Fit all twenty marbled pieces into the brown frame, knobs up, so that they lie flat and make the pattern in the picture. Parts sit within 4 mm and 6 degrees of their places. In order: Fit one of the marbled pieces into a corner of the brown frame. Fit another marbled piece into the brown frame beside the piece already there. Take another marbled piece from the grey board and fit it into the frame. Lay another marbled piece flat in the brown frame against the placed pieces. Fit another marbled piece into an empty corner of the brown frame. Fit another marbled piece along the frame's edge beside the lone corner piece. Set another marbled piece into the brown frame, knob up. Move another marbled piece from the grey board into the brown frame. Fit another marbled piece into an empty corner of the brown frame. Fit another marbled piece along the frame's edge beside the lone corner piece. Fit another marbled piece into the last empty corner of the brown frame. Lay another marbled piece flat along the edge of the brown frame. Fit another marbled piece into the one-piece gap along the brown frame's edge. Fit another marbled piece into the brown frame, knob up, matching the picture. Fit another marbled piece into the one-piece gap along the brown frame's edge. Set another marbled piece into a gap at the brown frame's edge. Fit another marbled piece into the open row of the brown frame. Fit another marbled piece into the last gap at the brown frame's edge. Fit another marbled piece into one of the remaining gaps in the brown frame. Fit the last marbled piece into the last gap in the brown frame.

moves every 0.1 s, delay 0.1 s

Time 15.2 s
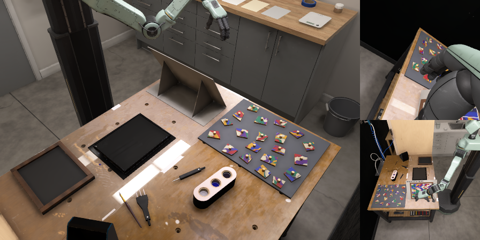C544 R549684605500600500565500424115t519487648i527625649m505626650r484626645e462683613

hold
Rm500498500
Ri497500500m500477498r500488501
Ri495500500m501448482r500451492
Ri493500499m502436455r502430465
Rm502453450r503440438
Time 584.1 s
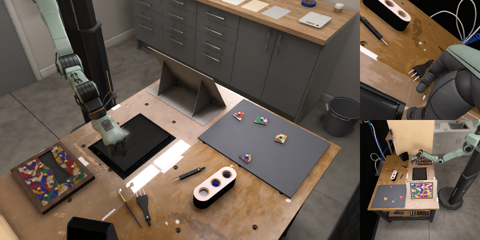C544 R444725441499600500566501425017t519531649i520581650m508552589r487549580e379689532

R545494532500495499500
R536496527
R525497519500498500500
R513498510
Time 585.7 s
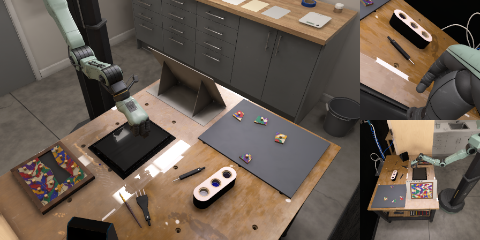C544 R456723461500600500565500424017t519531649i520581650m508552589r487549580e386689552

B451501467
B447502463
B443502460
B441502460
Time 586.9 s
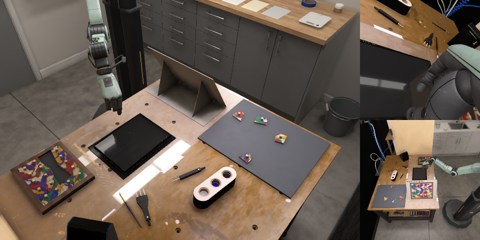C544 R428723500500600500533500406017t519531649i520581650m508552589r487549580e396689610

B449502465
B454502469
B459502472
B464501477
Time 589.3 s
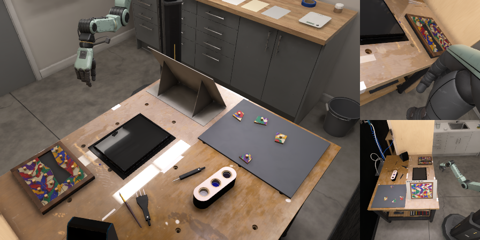C544 R384723554500600500478500403017t519531649i520581650m508552589r487549580e414689665

R499500501 B449503437
B448503435
B447503434
B447504433
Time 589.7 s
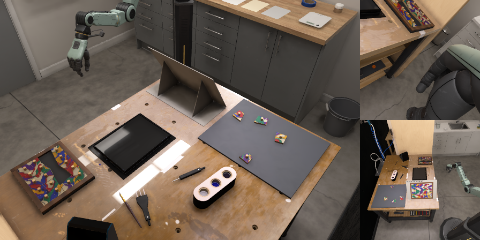C544 R371723577500600500458500409017t519531649i520581650m508552589r487549580e423689679

B447504433
B447503435
B448503437
B450503437
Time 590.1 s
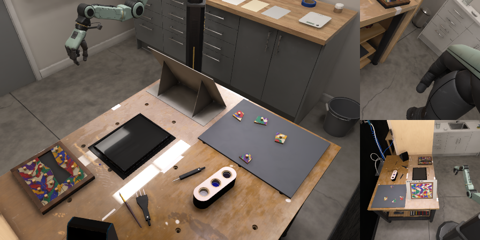C544 R362723602500600500440500420017t519531649i520581650m508552589r487549580e435689691

B452503439
B453503442
B455503445
R500500499 B458503449
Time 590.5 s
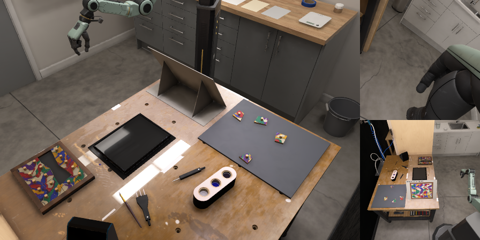C544 R359723627500600500426500433017t519531649i520581650m508552589r487549580e447689700

B462502453
B464502458
B467502461
R500500499 B472501466
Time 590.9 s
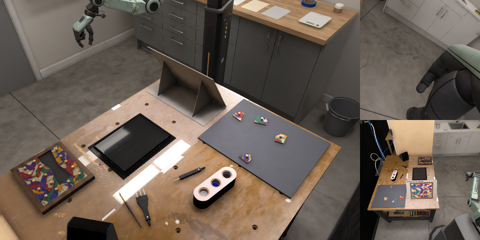C544 R360723647500600500416500445017t519531649i520581650m508552589r487549580e458689705

B476501473
B479501477
B483501482
R500500499 B488501487
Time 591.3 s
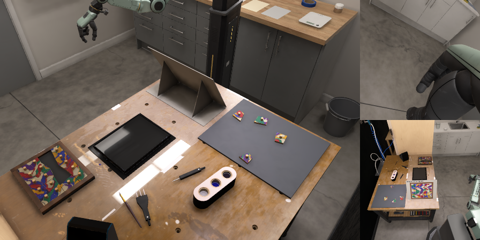C544 R362723658500600500412500453017t519531649i520581650m508552589r487549580e464689707

B493501491
hold
R499501501
hold
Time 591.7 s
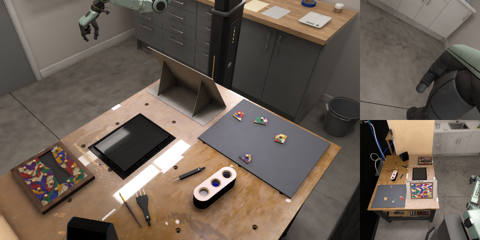C544 R364723659500600500411500455017t519531649i520581650m508552589r487549580e466689707

hold
hold
hold
hold
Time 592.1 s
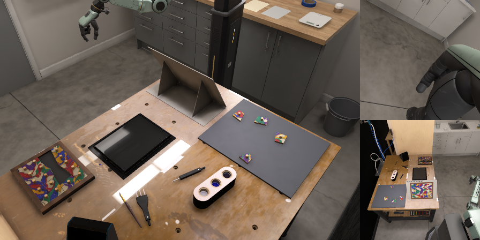C544 R363723660500600500411500455017t519531649i520581650m508552589r487549580e466689707

hold
hold
hold
R508501495500497500500 B500500500
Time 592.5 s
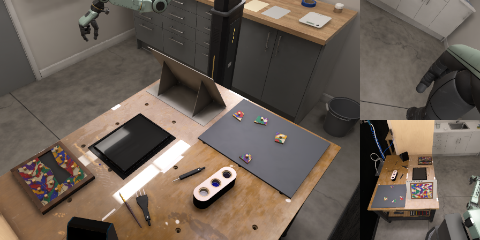C544 R363723660500600500411500455017t519531649i520581650m508552589r487549580e466689707

R515502490500494500500
R511501493
R504500498
hold
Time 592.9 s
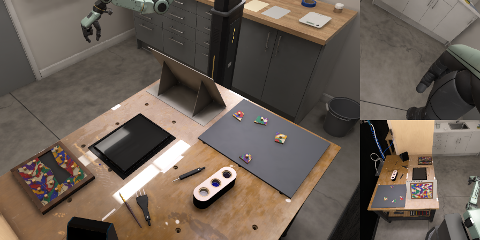C544 R367723657499600500413500451017t519531649i520581650m508552589r487549580e468691707

hold
hold
B494500505
B483500513
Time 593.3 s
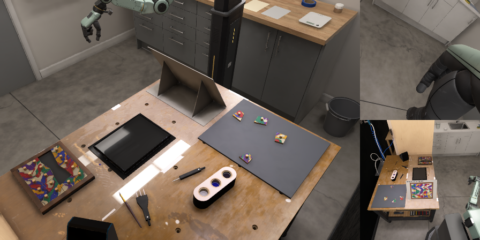C544 R368724657500600500413500451017t519531649i520581650m508552589r487549580e469691706

B471499525
R504498496 B461498537
B453498542
B448497544
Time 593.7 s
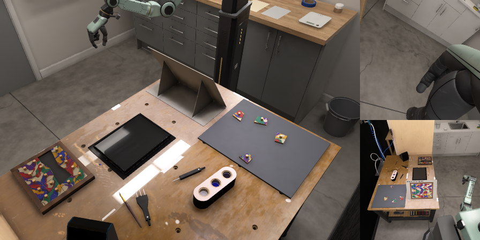C544 R387724633500600500417500444017t519531649i520581650m508552589r487549580e484691691

R500499500 B446497546
B447497544
B450497541
R500500501 B456497535
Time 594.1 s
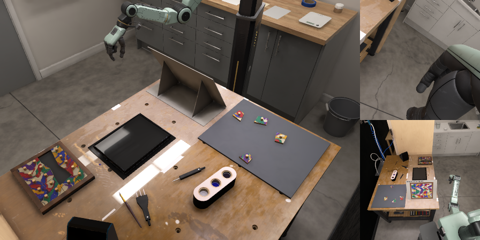C544 R420723600500600500425500434017t519531649i520581650m508552589r487549580e508691669

B464497527
B475498518
R497500503 B488498507
hold
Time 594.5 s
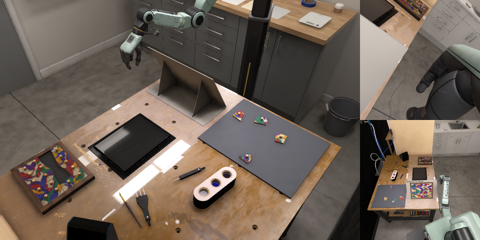C544 R438723585499600500429500429017t519531649i520581650m508552589r487549580e521691660

hold
hold
hold
R502497499 B500500500
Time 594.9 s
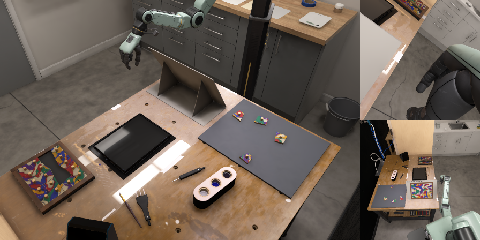C544 R436724586500600500429500430017t519531649i520581650m508552589r487549580e521691660

R501486496500498500500
R501473491500497500500
R507458484500495500500
R515447478500493500500
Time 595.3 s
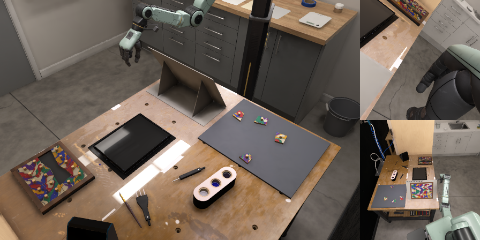C544 R438712582500600500432500426017t519531649i520581650m508552589r487549580e518686657

R524445474500493500500
R531450473501493499500
R538457472501494499500
R543462471500494500500
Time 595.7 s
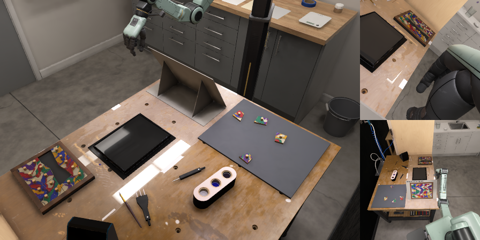C544 R451690570500600500440500420017t519531649i520581650m508552589r487549580e519678647

R549470471500494500500
R554475472500495499500
R556483473500495499500
R558488474500495499500
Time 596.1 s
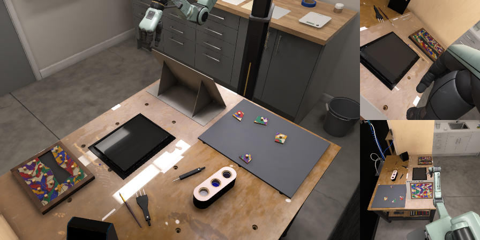C544 R475678557499600500447499415017t519531649i520581650m508552589r487549580e527677638

R560495476501495499500
R560500477501495500500
R560505478500495500500
R560508479500496499500
